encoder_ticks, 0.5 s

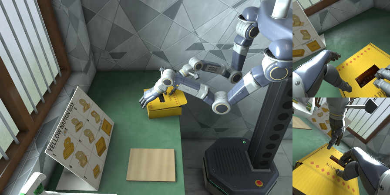R joints -23 12 4 101 2 -54 3, 539 -21 883, 33 19 -93, 89 27 37, 19, tips 15 30 124, 21 63 125, 4 64 125, -13 64 121, -28 65 109. L joints -11 44 2 68 5 -81 17, 629 67 886, -12 -27 -96, -99 -3 14, 96, tips 15 12 123, 21 -106 124, 4 -106 125, -12 -107 122, -27 -103 103. Torso joints 573. Base. Camera 560 1091 1730, 8 -78 -62, -100 -6 -6
1786,2186,2093,3198,2068,1429,2078,19,15,30,124,21,63,125,4,64,125,-13,64,121,-28,65,109,1923,2551,2076,2823,2106,1131,2241,96,15,12,123,21,-106,124,4,-106,125,-12,-107,122,-27,-103,103,573,0,0,2048

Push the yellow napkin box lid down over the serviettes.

1786,2186,2093,3198,2069,1430,2077,20,14,29,125,20,64,126,4,64,125,-13,64,121,-28,65,109,1918,2530,2073,2822,2115,1162,2222,96,15,13,123,21,-106,124,4,-106,125,-12,-107,122,-28,-105,102,573,0,0,2048
